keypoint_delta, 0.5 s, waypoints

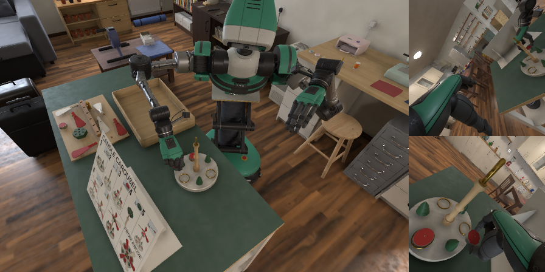R -95 744 512, -2 100 -6, 48 -4 -88, 20, tips 15 22 124, 15 70 125, 6 44 63, -10 43 56, -22 41 51. L 330 525 536, -8 90 -42, 70 35 62, 96, tips 15 12 123, 21 -106 124, 4 -106 125, -13 -107 122, -28 -104 102. Base. Camera 834, 2 74 67, 100 -2 0

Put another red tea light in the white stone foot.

R526531467509499499498502528t501511498i501490498m500500500r500500500l500500500 L500500500i500500500m500500500
